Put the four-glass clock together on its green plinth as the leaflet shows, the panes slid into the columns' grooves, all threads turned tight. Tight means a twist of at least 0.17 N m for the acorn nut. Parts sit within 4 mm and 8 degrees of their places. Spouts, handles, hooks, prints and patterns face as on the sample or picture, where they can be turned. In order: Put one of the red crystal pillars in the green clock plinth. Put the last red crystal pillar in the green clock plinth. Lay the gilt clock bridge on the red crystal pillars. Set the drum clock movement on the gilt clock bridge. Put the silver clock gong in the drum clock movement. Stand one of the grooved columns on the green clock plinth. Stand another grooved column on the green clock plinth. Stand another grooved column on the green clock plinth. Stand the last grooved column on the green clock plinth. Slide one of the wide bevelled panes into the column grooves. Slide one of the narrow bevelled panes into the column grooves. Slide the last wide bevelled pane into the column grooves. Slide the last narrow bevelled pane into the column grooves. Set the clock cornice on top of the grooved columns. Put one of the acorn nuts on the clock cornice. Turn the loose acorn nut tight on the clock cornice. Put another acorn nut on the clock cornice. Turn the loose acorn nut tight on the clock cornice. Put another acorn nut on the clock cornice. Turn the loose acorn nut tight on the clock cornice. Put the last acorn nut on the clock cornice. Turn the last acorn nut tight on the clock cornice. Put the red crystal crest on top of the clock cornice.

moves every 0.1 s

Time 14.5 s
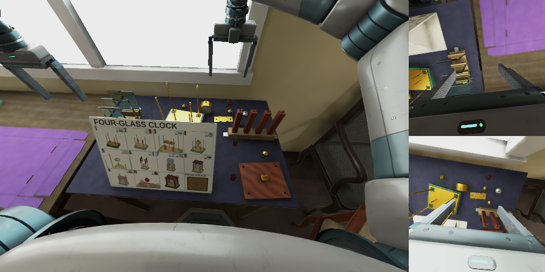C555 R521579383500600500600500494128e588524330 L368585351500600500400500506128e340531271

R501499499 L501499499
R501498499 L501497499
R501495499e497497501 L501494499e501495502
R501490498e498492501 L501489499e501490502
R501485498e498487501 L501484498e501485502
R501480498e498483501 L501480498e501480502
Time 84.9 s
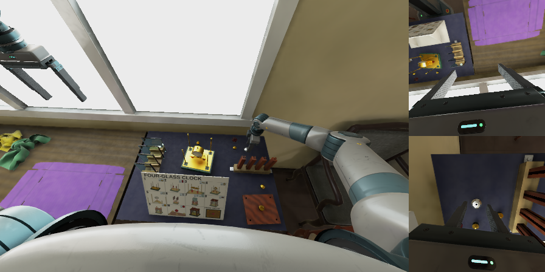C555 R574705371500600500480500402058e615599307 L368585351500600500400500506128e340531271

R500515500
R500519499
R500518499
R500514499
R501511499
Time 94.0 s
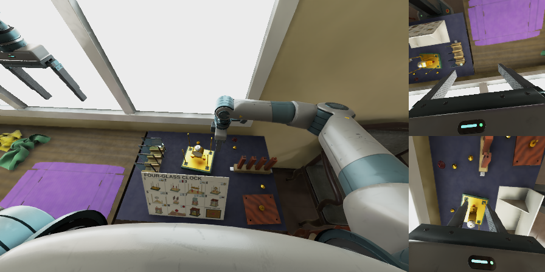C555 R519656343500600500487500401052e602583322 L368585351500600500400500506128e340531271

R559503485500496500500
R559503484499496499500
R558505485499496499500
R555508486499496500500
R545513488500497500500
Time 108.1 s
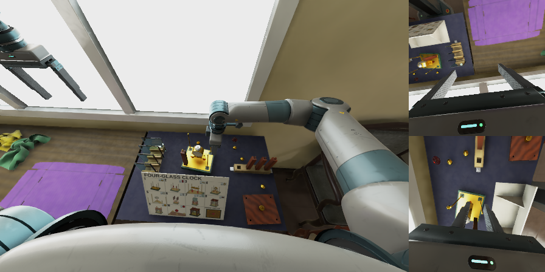C555 R514655337500600500486500401042e598580325 L368585351500600500400500506128e340531271

R563502495500497500500
R564502494
R563501494500497499500
R563501494
R562501495499497500500
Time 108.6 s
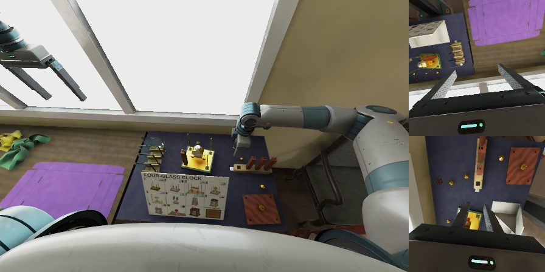C555 R542656336500600500490500401042e623577312 L368585351500600500400500506128e340531271

R561503495e544488464
R558506495500498500500e540489464
R549512496500498499500
R536518496
R521521497
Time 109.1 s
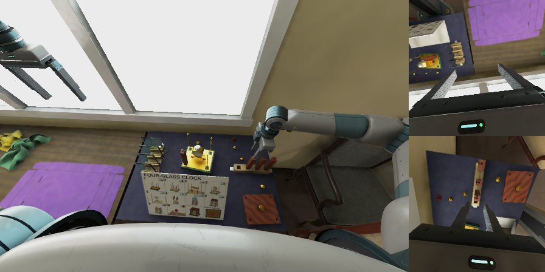C555 R565660334500600500493500400042e639574298 L367585351500600500400500506128e339531272

R510519498
R503512499
hold
R500501499
hold
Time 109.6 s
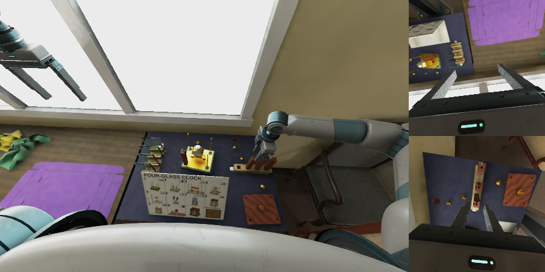C555 R567666334500600500493500400042e640576296 L368585351500600500400500506128e340531271

hold
R500511499
R500523499
R500531499
R500530499
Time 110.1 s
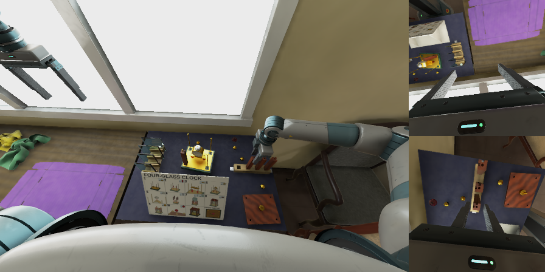C555 R567674334500600499493499400042e639580296 L368585351500600500400500506128e340531271

R500524499
R500517499
R501509499
R501503499501499500500
hold
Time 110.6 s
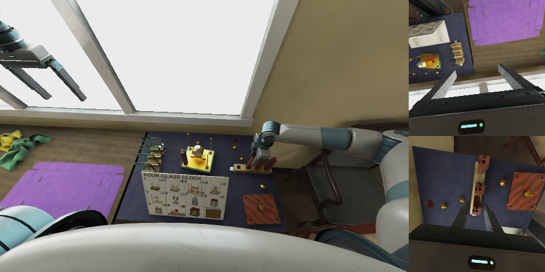C555 R567680334500600500494500400042e637584296 L368585351500600500400500506128e340531271

hold
hold
R501500499500500501460
R501500499500500501460
R501499499500500500470
hold
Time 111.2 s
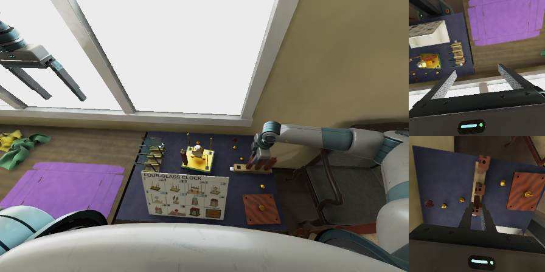C555 R567680334500600500494500400022e637584295 L368585351500600500400500506128e340531271

hold
hold
hold
R501493499
R501485499
R501473499e505484502
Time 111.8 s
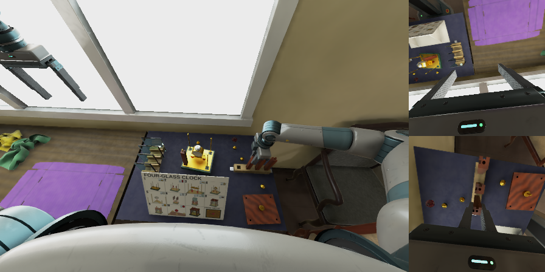C555 R567678334500600500494500400022e638583295 L368585351500600500400500506128e340531271

R499465499500499500500e504480504
R491462499500495500500
R482463500500489500500
R472460500500482500500
R465456501500477500500
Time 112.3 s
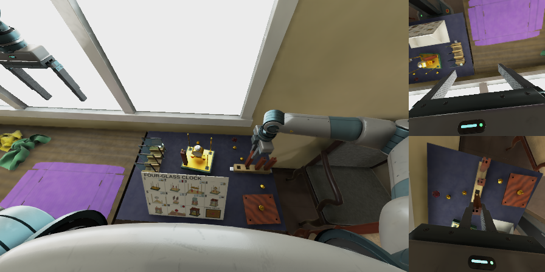C555 R561662334500600500506500400022e637575300 L367585351500600500400500506128e340531272

R460452501500474500500
R458451501499473500500
R458451500499472500500e469474534
R459451500500473500500e469470532
R459451501500473500500
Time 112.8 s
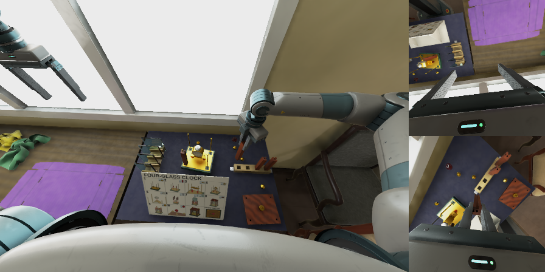C555 R543640335500600500546500411022e625564314 L368585351500600500400500506128e340531271

R459451501500473501500
R460452501500473500500
R460454501500474500500
R459462501500473500500
R457473501500472501500
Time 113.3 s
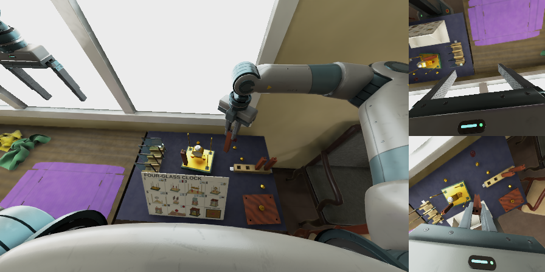C555 R524620336500600500578500438022e608552325 L368585351500600500400500506128e340531271

R453488500500469501500
R451500501500468500500
R459512500500473500500
R472519500500481500500
R486520500501490501500
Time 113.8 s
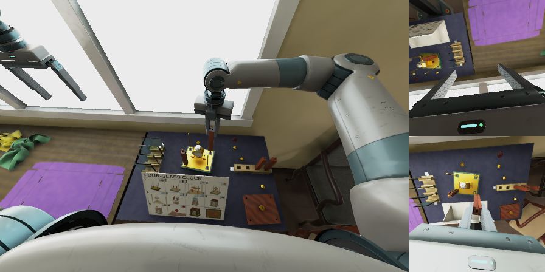C555 R506621336501600499597499476022e590552333 L368585351500600500400500506128e341531271

R496516499
R501509498
hold
R501500499
hold
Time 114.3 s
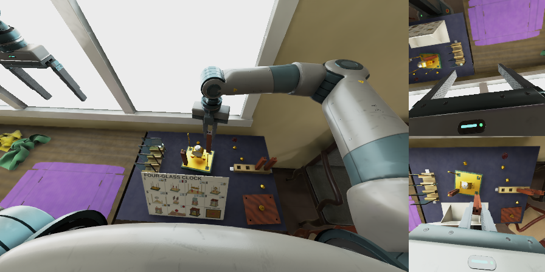C555 R504625337500600500598500479022e589556333 L368585351500600500400500506128e340531271

hold
hold
hold
hold
R501499497
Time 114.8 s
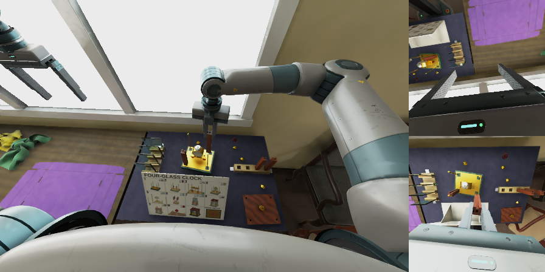C555 R504625337500600500598500479022e589556333 L368585351500600500400500506128e340531271

R500499496
R500499494
R500499493
R500499493
R500499493
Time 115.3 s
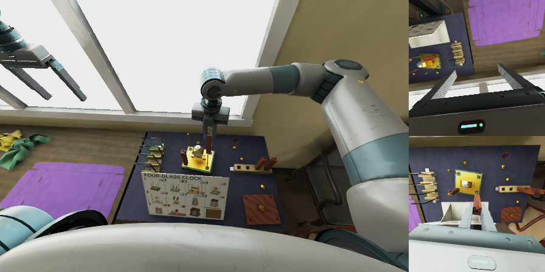C555 R504625335500600500598500479022e589556333 L368585351500600500400500506128e340531271

R500499492e496497501
R500500492
R500500494500499500500
R500501496
R500502498
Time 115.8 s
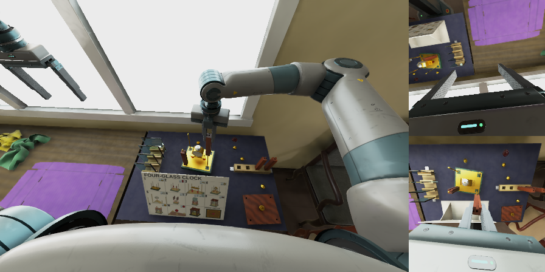C555 R503625333500600500598500480022e588555333 L368585351500600500400500506128e340531271

R501503498
R501504499
R501505499
R501505499
R501505499
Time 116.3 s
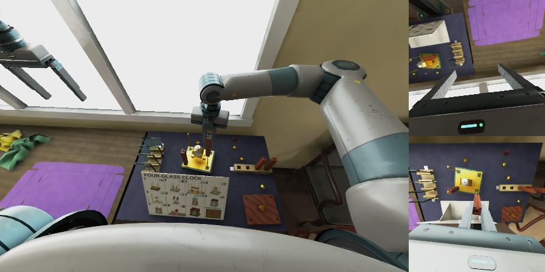C555 R503628332500600500598500480022e588556333 L368585351500600500400500506128e340531271

R501503499
hold
R501500498
hold
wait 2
R501511499
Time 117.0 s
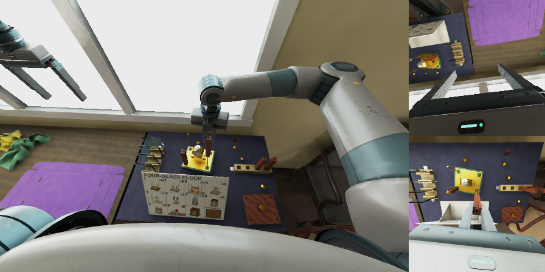C555 R503629332500600500598500480022e588557333 L368585351500600500400500506128e340531271

R501524499
R501535499
R501539499
R501541499
R502542498
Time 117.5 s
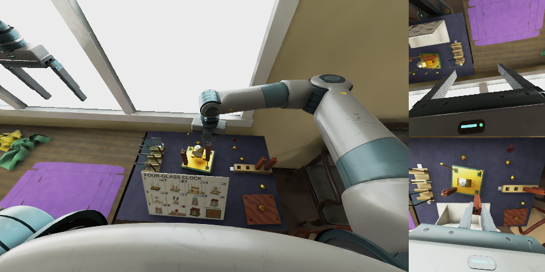C555 R503643332500600500598500480022e587567332 L368585351500600500400500506128e340531271

R501542499
R501542498
R501542498
R501541499
R501537499
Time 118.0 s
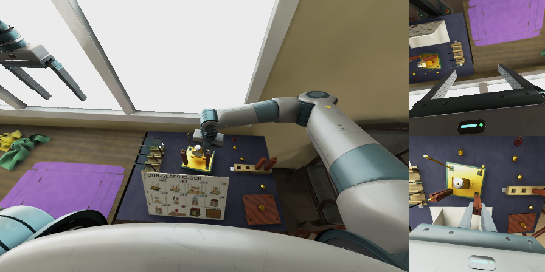C555 R503663332500600500598500480022e586579330 L368585351500600500400500506128e340531271

R501531499
R501522499
R501515499
R501508499
hold
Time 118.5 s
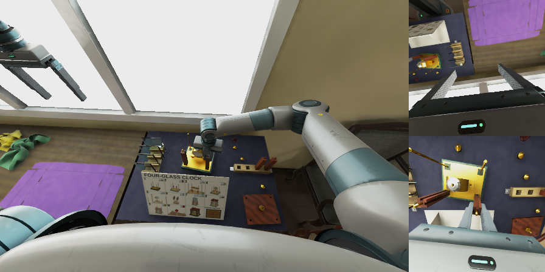C555 R503673333500600500598500480022e585585328 L368585351500600500400500506128e340531271

hold
R501500499500500500520
hold
hold
hold
hold
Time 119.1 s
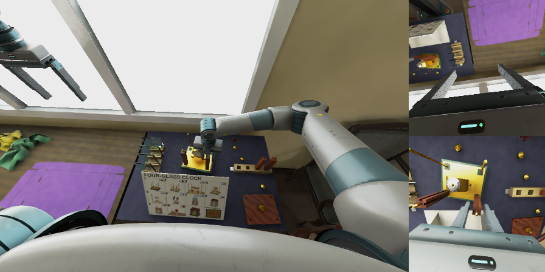C555 R503673333500600500598500480042e585585328 L368585351500600500400500506128e340531271

hold
R501496498
R501486498
R501473499
R501461499
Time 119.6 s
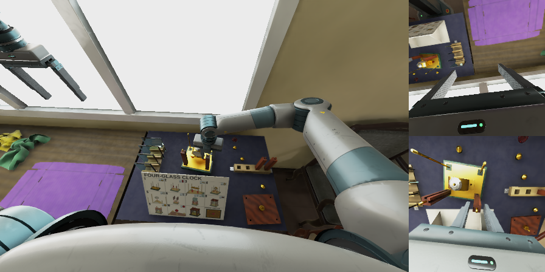C555 R503668333500600500598500480042e586583329 L368585351500600500400500506128e340531271

R503456499500501500500
R511459499500505500500
R522467499500511500500
R538479498499519500500
R551489499499526500500
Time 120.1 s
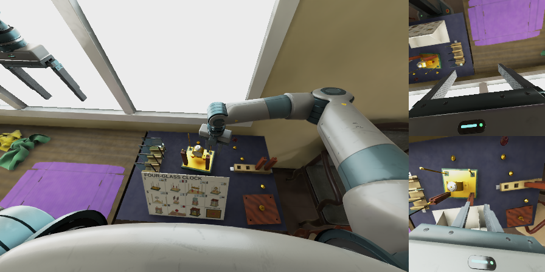C555 R512653333500600500594500465042e594573329 L368585351500600500400500506128e341531271

R561497499500531500500
R564502499500533500500e559499471
R566504499500534500500e557499467
R566505499500534500500e555498464
R565505499500534500500
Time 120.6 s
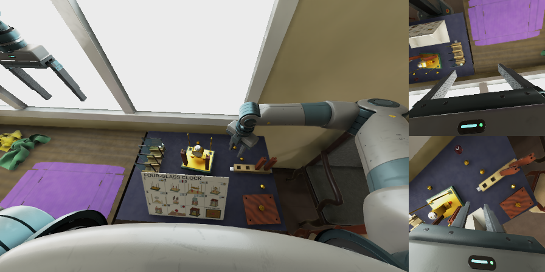C555 R540654333500600500564500423042e620573316 L368585351500600500400500506128e340531271

R565505498500533500500
R566505499500533500500
R566505499500533500500
R565507499500533500500
R562509499500532499500
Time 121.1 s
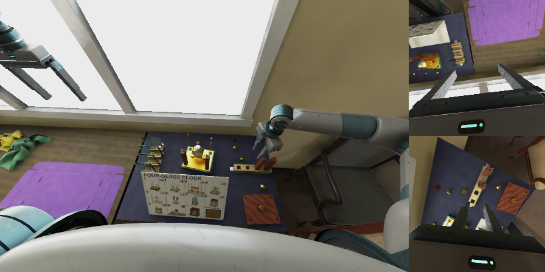C555 R569657333499600500517500401042e641572296 L367585351500600500400500506128e340531271

R551514500500526499500
R537519499500519499500e514501479
R521521499500511500500
R509518499
R502512499
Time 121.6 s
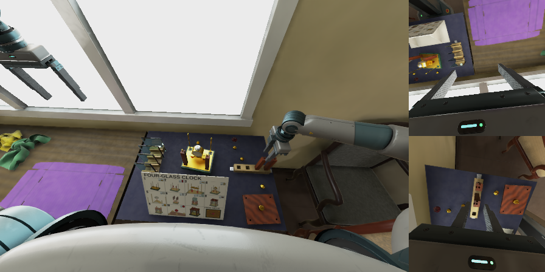C555 R581665334500600500494500400042e648573286 L367585351500600500400500506128e340531272

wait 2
R501499499
hold
R501501499
R500511499
R499522499
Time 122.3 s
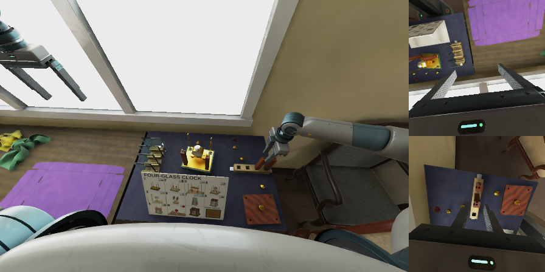C555 R581667334500600500494500400042e647575286 L367585351500600500400500506128e340531272

R499529499
R500530499
R500524499
R500517498
R501509499
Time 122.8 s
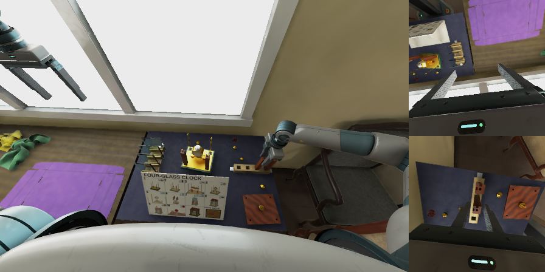C555 R581679334500600500495500400042e645580287 L368585351500600500400500506128e340531271

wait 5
R500499499
hold
hold
R500499499500500500460
R500499499500500500460
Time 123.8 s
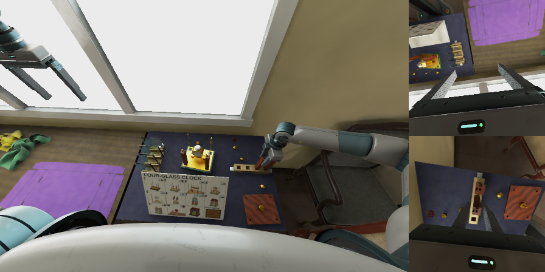C555 R581680334500600500494500400024e645581287 L367585351500600500400500506128e340531271

R500500499500500500476
hold
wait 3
R501493499
R500484499
R500472500
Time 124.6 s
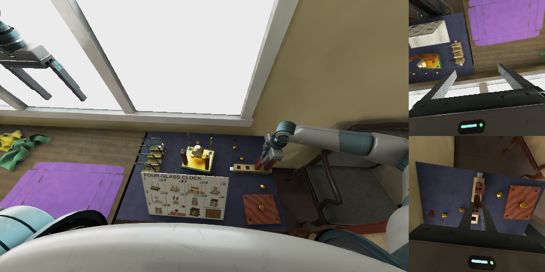C555 R581678334500600500495500400022e645580287 L367585351500600500400500506128e340531271

R499465500500501500500
R490464502500505500500e500484508
R479467504500510500500
R466468508500515500500
R457468511500519500500
